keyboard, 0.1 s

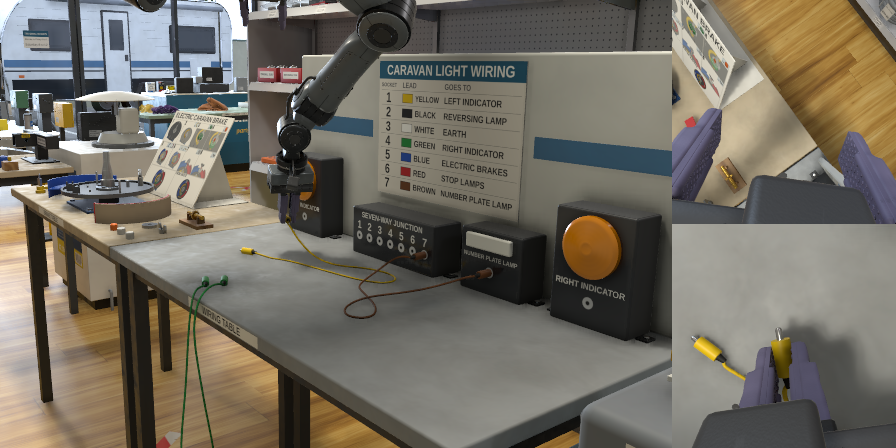R -109 341 1607, -10 94 31, 96 0 29, 13. L -197 -109 2044, 0 86 51, 98 10 -15, 94. Base. Camera 1229, 0 22 98, 100 -1 0

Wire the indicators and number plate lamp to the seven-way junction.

R> d7 r3 s2 e4 x13
